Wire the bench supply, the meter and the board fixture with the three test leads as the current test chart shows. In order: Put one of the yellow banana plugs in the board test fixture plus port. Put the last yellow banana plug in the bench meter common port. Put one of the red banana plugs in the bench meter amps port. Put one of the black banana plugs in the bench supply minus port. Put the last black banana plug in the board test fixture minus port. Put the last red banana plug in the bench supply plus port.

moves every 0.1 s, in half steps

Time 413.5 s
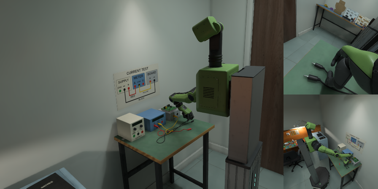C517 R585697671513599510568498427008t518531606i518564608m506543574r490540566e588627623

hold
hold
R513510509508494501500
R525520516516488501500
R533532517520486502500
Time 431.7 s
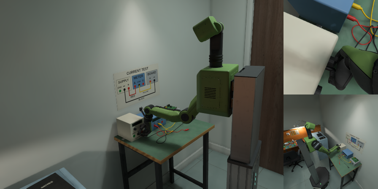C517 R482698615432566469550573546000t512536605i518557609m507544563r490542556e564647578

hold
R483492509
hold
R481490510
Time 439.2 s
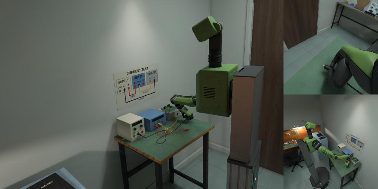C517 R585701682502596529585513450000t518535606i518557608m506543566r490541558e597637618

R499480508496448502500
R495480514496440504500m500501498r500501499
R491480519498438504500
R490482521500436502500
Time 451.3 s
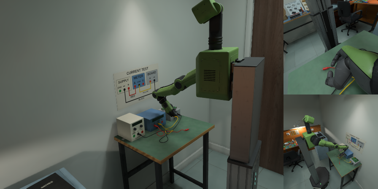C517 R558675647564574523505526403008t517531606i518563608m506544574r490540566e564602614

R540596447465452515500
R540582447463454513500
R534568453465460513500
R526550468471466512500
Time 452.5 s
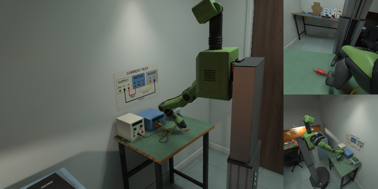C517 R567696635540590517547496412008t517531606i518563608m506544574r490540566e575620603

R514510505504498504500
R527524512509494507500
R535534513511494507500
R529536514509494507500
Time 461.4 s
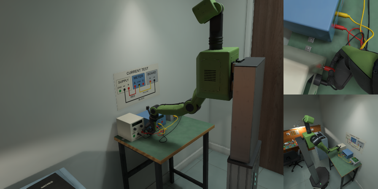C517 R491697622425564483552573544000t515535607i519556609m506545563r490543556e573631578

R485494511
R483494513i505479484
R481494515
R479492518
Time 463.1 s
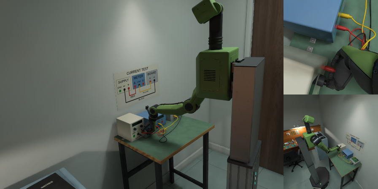C517 R489697623425563483551573545016t514525606i517567609m506544566r490542558e572630579

R514494495t502493500i499508499m500500506r500498506
R527486488m500499505r500499505
R540466477500498498500m500499504
R544444467498498496500
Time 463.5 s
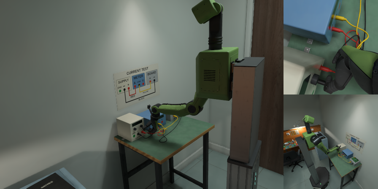C517 R494694621425564483552573545026t516518606i516575608m506543573r490540565e577634575

R541428457496498498500m500500501r500501501
R536422449494498502500
R530428450494498504500
R523440458
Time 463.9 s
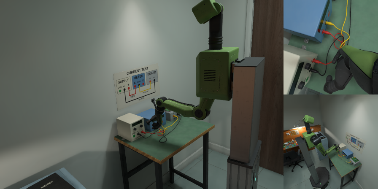C517 R503679612425563480551575543026t516518606i516575608m506543574r490541566e585638566

R516456469496500502500
R510468477496500502500
R505484486
R502494494
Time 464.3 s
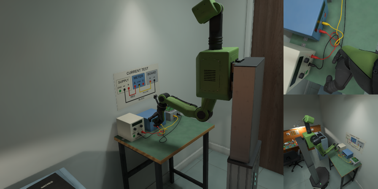C517 R505672607424561479550576542026t516518606i516575608m506543574r490541566e587639562

hold
hold
hold
hold
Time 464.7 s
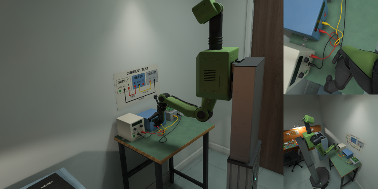C517 R505672607424561478550576542026t516518606i516575608m506543574r490541566e587639562

hold
hold
hold
hold
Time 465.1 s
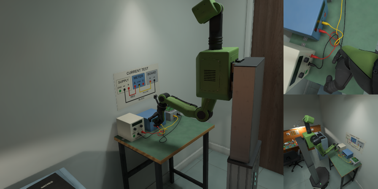C517 R505672607424561478549576542026t516518606i516575608m506543574r490541566e587639562

done
